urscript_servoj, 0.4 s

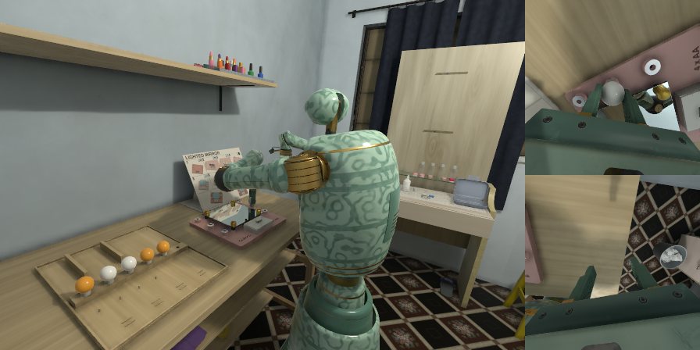R joints 80 62 -58 117 135 -134 82, 457 -305 145, 0 -1 -100, 34 -94 1, 62. L joints 87 3 -81 84 114 -119 -13, 485 -49 66, 0 0 -100, -74 67 0, 36. Torso joints 230. Base. Camera -184 871 500, 54 -80 -26, -82 -57 5
servoj([1.4027, 1.0783, -1.0085, 2.0483, 2.3619, -2.3372, 1.4258]) # right
rq_move(112) # right
servoj([1.5245, 0.0446, -1.4062, 1.4623, 1.9920, -2.0837, -0.2197]) # left
rq_move(172) # left
set_torso([0.230])
set_base([0.000, 0.000, 0.0000])

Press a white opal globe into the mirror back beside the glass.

servoj([1.4035, 1.0755, -1.0081, 2.0399, 2.3629, -2.3393, 1.4215]) # right
servoj([1.4911, 0.0368, -1.4106, 1.4377, 1.9486, -2.0640, -0.2488]) # left
rq_move(194) # left
set_torso([0.229])
set_base([0.000, 0.000, -0.0004])
